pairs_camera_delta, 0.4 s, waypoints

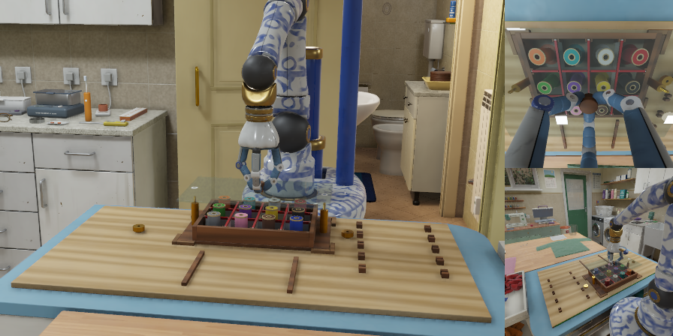R 14 40 1370, 0 97 25, 78 16 -60, 14, tips 0 -16 144, 13 8 144, -13 8 144. Base. Camera 501, 1 -97 -25

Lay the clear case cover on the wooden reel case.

position x=+0 y=+8 z=+2 rotation rx=+0.0 ry=-0.5 rz=-0.1 grip=+6 thumb thumb_x=+0 thumb_y=+25 thumb_z=-17 index index_x=-33 index_y=-19 index_z=-28 middle middle_x=+32 middle_y=-20 middle_z=-28
